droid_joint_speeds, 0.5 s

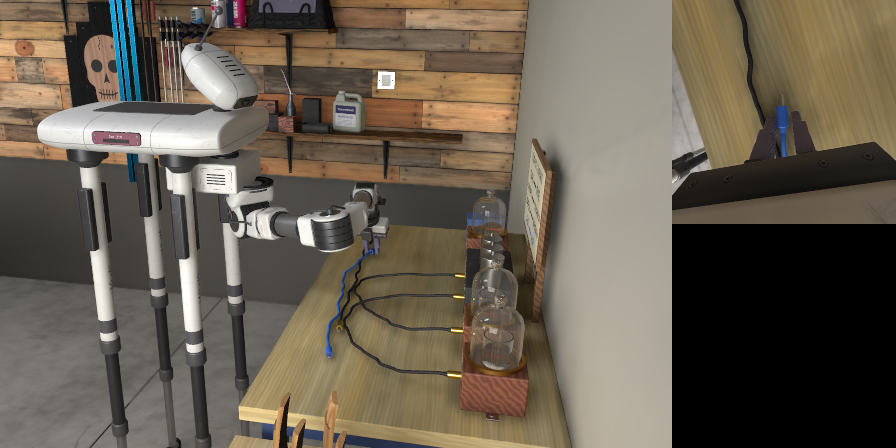R joints 43 99 -84 135 -84 65 9, 553 233 19, 4 39 -92, 100 -10 0, 22. Torso joints 543. Base. Camera 822 -1597 728, -20 93 -32, 98 21 1

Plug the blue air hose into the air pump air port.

[0.00, -0.01, -0.01, 0.01, -0.01, -0.01, 0.00, 1.00, 0.000, 0.000, 0.000, 0.000]
